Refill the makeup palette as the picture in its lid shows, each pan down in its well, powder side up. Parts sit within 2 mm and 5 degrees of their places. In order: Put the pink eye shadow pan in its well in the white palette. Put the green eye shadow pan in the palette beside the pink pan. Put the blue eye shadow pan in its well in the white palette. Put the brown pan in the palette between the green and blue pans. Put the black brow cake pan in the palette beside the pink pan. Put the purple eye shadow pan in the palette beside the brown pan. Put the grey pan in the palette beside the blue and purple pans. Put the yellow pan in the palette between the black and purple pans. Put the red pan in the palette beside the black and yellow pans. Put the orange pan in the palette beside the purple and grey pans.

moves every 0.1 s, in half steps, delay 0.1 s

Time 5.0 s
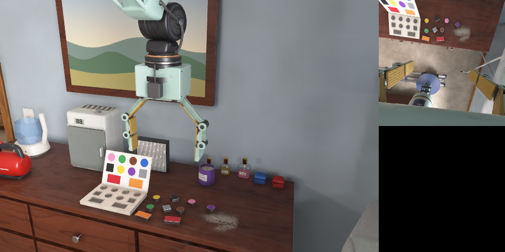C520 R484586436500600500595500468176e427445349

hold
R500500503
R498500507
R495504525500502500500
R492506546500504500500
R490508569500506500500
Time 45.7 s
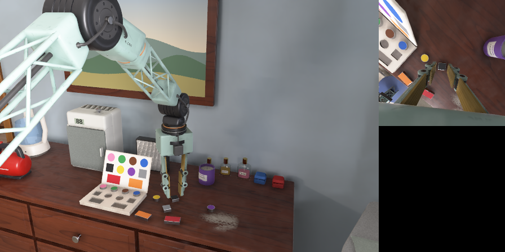C520 R487654501500600500594500533040e446501414

R502520499500498500500
R500514500500498500482
R500506500500500500500
R500504500
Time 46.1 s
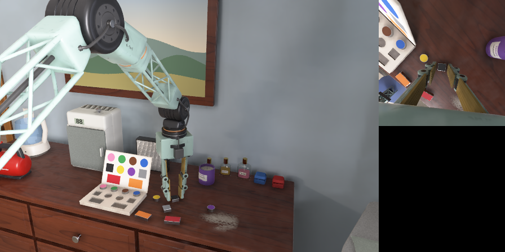C520 R487657501500600500594500535037e447503415

R500502500
hold
hold
R500502500500500500492
hold
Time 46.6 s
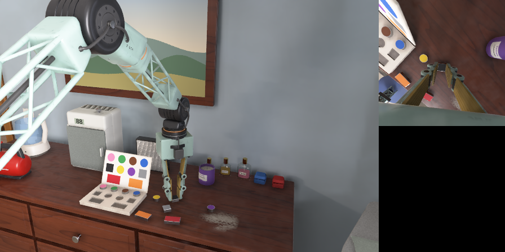C520 R487657501500600500594500534027e447503415

hold
R500494500
R497484500
R494470500500502500500
R486462499502504499500
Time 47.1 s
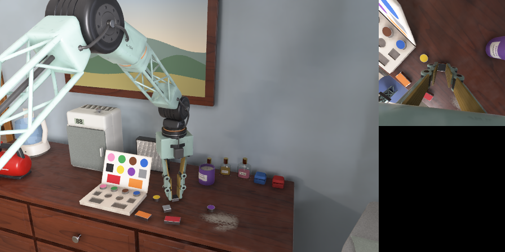C520 R487655501500600500594500534027e446501414

R463462497503512497500
R438468492502520496500
R414478491503526495500
R397488493503528495500
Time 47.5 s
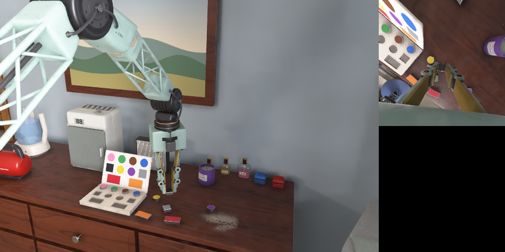C520 R477648500502600503597497523027e437492410

R390496496503530495500
R390500496505530496500
R389500499505532496500
R390498504506532498500
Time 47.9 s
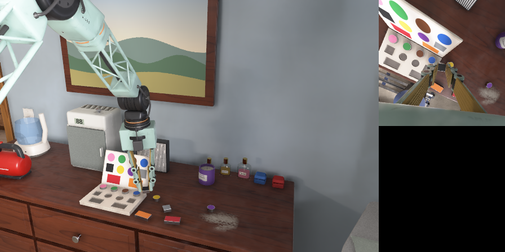C520 R457647499508600505600492504027e425486409

R390500506505530496500
R391502508503530497500
R391506514504528499500
R395508515504522499500
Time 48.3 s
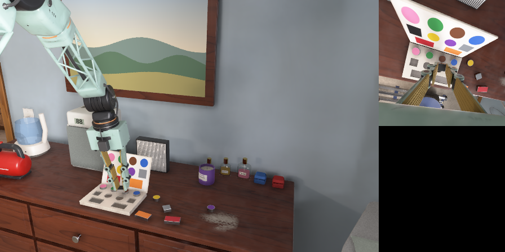C520 R434647501513599507597488480027e409482410

R408510515504514499500
R427510512503508500500
R455512509
R478512505500500503500
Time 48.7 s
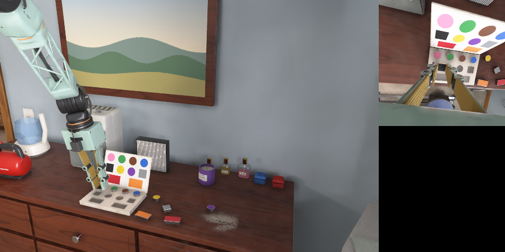C520 R413649504517598508594487468027e394484413

R493510504
R498504501
hold
R500500500
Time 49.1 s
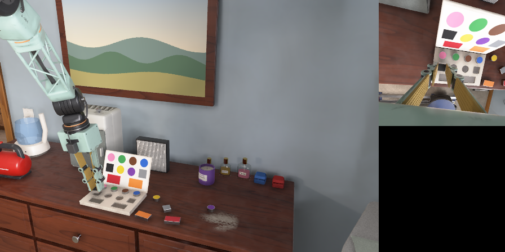C520 R411651505516598508594488468027e394485414

hold
hold
R500506500
R500510500
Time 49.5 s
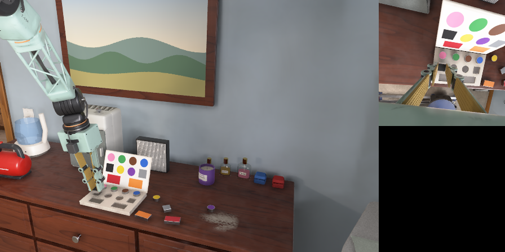C520 R411651505515598508594488468027e394485414

R499510498
R496504495498500504500
R499504498495500510500
R504506502492500515500
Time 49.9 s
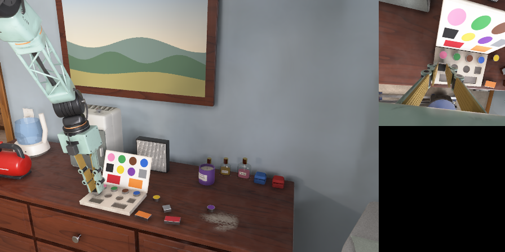C520 R410653504514599507594489468027e395486415

R505510503491500521500
R507508502491500521500
R504504502494500515500
hold
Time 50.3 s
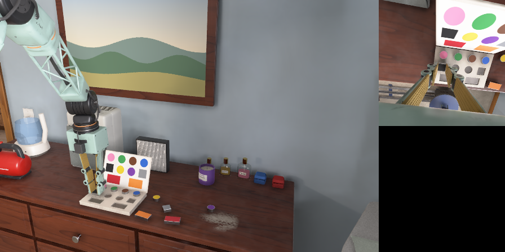C520 R411654505501600500595499469027e402490418

hold
hold
R500500500500500500510
R500500500500500500509
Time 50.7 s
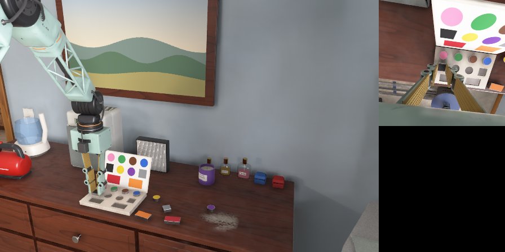C520 R412654505500600500595500468027e403490418

hold
hold
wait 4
R500496500
R500492500
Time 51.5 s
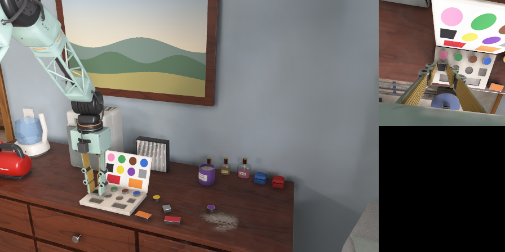C520 R412654505500600500595500468036e402490417

R504484499
R514480498500500500503
R537480495
R562484490
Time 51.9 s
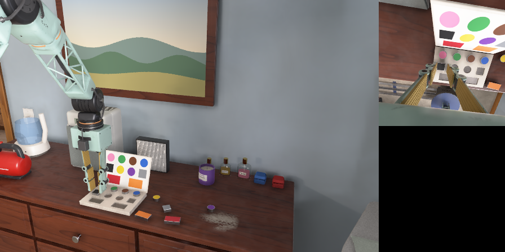C520 R413651505500600500595500468036e403489416

R586490485
R601494483
R606498483
R608500482
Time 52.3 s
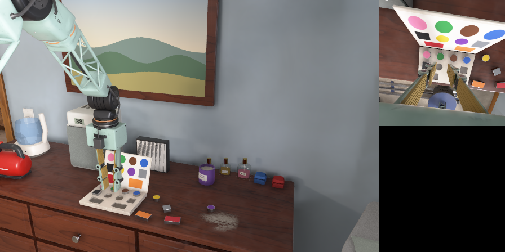C520 R429649502499600500595501468039e413487413

R608500482
R609500481
R608500482
R608500482
